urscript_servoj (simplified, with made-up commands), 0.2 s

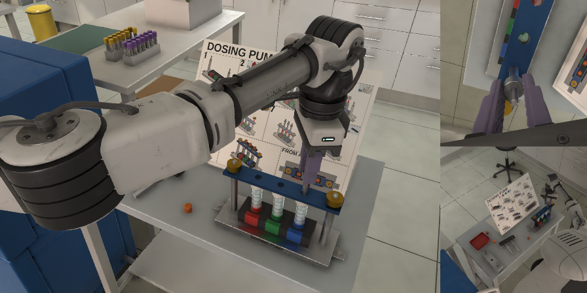R joints 85 98 -88 67 96 -95 40, 633 -496 178, -2 0 -100, 85 53 -2, 21. Torso joints 690. Base. Camera 167 -597 579, 68 41 -61, 50 -86 -1
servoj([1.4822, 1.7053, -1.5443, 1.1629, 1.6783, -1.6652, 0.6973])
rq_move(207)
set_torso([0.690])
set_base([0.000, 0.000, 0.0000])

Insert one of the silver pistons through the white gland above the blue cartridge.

servoj([1.4873, 1.6750, -1.5540, 1.1770, 1.6550, -1.6426, 0.7033])
rq_move(227)
